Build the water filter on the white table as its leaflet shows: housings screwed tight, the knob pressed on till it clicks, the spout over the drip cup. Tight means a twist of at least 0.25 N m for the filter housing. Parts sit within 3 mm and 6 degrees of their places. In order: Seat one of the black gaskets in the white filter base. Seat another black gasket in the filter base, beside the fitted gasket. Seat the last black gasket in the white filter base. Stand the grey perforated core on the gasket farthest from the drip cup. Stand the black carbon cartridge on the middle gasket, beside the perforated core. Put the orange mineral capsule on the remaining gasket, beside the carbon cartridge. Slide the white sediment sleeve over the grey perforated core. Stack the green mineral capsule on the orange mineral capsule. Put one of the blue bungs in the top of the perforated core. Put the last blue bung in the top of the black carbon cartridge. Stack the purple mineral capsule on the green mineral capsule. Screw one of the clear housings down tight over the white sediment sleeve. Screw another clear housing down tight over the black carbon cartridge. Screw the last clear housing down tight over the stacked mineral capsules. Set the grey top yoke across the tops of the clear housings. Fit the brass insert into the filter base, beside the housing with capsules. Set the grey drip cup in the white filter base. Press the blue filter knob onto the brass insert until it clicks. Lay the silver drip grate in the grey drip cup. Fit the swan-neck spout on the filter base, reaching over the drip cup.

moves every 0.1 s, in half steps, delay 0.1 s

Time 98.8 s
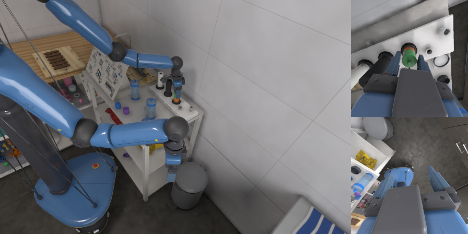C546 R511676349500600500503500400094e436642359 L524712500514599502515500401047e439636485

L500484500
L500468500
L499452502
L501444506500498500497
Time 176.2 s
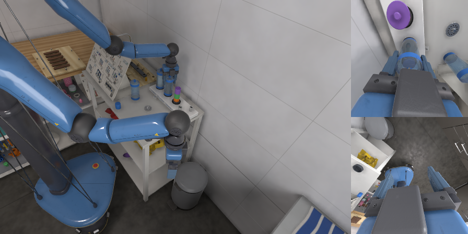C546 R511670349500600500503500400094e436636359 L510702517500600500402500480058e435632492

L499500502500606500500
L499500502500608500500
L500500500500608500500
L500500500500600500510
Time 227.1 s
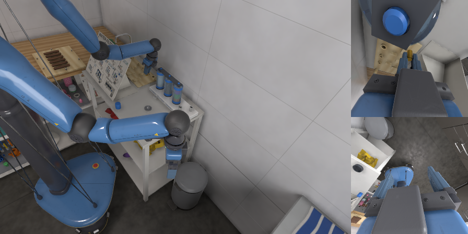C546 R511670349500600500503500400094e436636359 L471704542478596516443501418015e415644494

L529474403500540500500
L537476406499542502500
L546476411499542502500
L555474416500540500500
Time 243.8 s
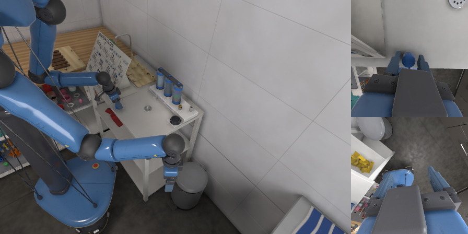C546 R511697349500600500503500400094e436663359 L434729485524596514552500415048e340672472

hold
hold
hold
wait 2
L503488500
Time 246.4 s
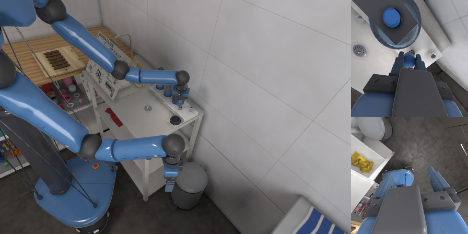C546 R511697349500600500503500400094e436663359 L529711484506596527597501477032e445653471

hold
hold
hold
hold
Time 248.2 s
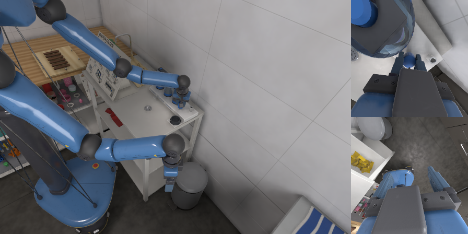C546 R511697349500600500503500400094e436663359 L530718485507595529597500476032e447650471

L500508500
L498510499
L498510499
L500510500
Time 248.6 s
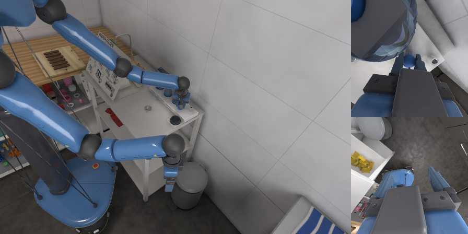C546 R511697349500600500503500400094e436663359 L530721485507595529597500476032e448650471

L500510500
L498512499
L498516499
L498518499
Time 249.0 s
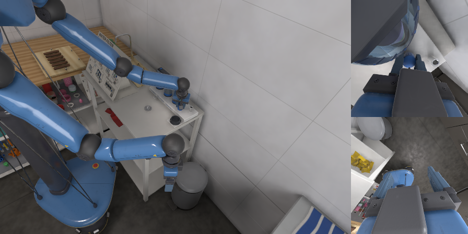C546 R511697349500600500503500400094e436663359 L530722485507595530597500476032e448649471

L498516499500500500500
hold
L498516499
hold
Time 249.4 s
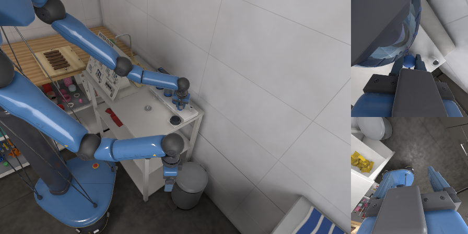C546 R511697349500600500503500400094e436663359 L530722485507595529597500476032e449649471

L498512499
L500504500
L500500500
L498494499
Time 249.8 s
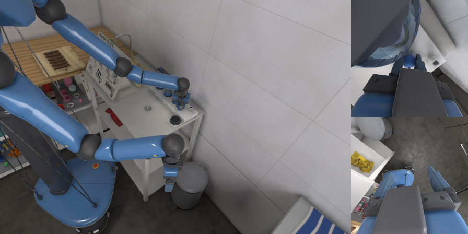C546 R511697349500600500503500400094e436663359 L530722485507595529597500476032e448649471

hold
hold
hold
L498498499500500500500
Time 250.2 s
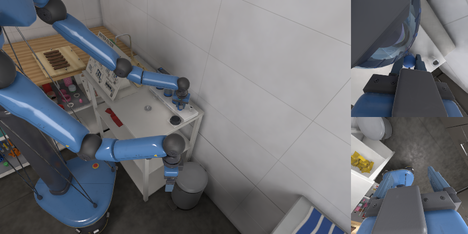C546 R511697349500600500503500400094e436663359 L530722485507596529597500476032e447650471

hold
hold
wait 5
L500498500500500500511
hold
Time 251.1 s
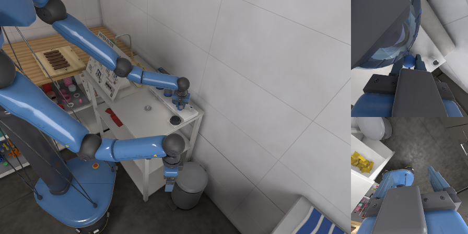C546 R511697349500600500503500400094e436663359 L530722485507596529597500476032e448650472

hold
hold
hold
hold
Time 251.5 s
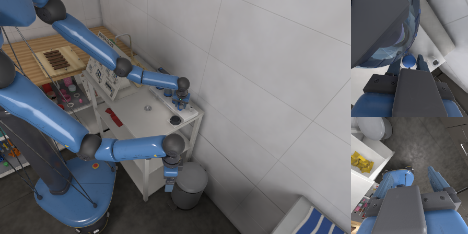C546 R511697349500600500503500400094e436663359 L530722485507596529597500476043e448650472

hold
L497486500502500501500
L497470500
L495462496
L488462496500502500484
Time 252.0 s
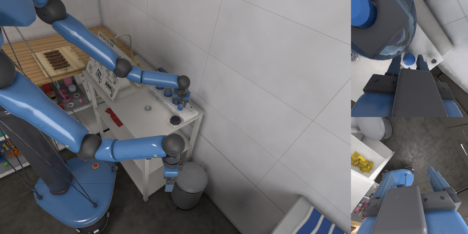C546 R511697349500600500503500400094e436663359 L530717485507595529597500476043e447650471

L466476498497510500500
L440492498492518501500
L418504501488528506500
R499498502 L405510503482538509500
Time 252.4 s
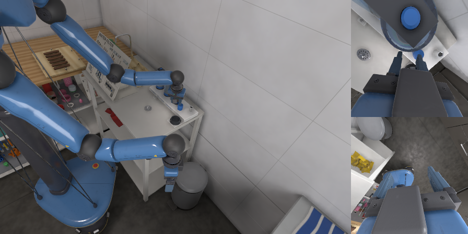C546 R511697349500600500503500400094e436663359 L520713484509597524594499466032e437660472

L399514504481544511500
L398516505482546513500
L400520507483546515500
L401522505486542514500
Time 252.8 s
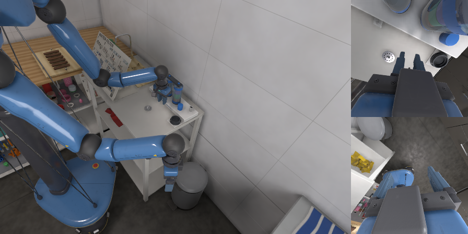C546 R511697349500600500503500400094e436663359 L498716485507599508578500437027e418672476

L411528505488530511500
L428532506494518508500
L453530504498510506500
L478526502
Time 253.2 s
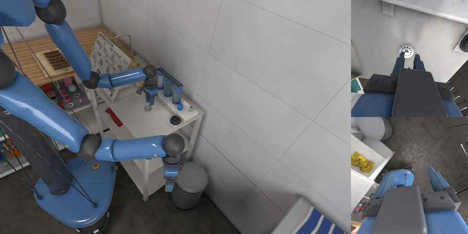C546 R511697349500600500503500400094e436663359 L481722487500600500563500423027e403677477

L492516501
hold
hold
hold
hold
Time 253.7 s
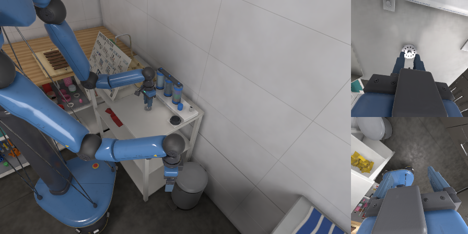C546 R511697349500600500503500400094e436663359 L479725487500600500563501422027e401678477

L500514500
L502528501
L502528501
L502522501498500499473
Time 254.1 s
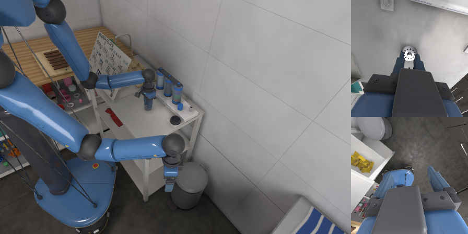C546 R511697349500600500503500400094e436663359 L479729487499600500563501422027e401678477

L500514500
hold
hold
L500500500
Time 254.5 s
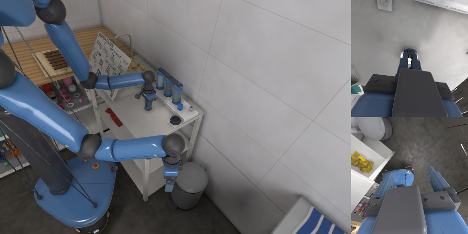C546 R511697349500600500503500400094e436663359 L479731487500600500563500422012e400678477

hold
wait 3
L501490498
L505480497500502500500
L524474486500508500500
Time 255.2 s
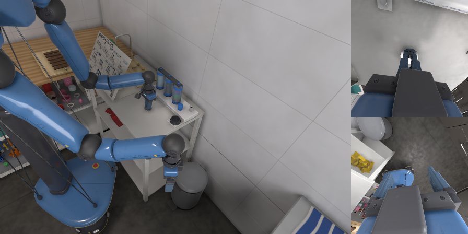C546 R511697349500600500503500400094e436663359 L479731487500600500563500422012e400678477

L546474475500514500500
L567478461500524500500
L580482454500532500500
L586482451500536500500
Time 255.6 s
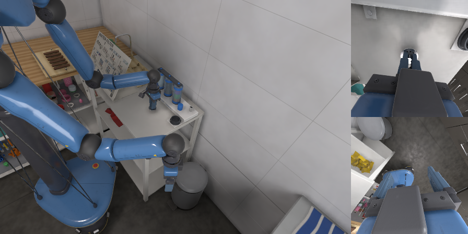C546 R511697349500600500503500400094e436663359 L489725481500600500554500416012e410675476

L587484449498538499500
L586486451498536499500
L582486453501532498500
L572492458501524498500
